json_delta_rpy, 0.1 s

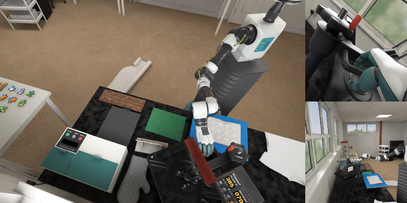R 609 -575 299, 42 -1 -91, 91 -4 42, 37, tips 15 21 125, 21 73 125, 4 73 125, -13 74 122, -28 74 109. Base. Camera 802 -939 1124, -54 15 -83, 20 98 4

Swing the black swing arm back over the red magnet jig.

{"arm": {"grip": 0.30, "thumb": {"thumb_x": 0.0, "thumb_y": 1.2, "thumb_z": 0.0}, "index": {"index_x": 0.0, "index_y": -1.2, "index_z": 0.0}, "middle": {"middle_x": 0.0, "middle_y": -1.2, "middle_z": 0.0}, "ring": {"ring_x": 0.0, "ring_y": -1.1, "ring_z": 0.0}, "little": {"little_x": 0.0, "little_y": -1.3, "little_z": 0.0}}}
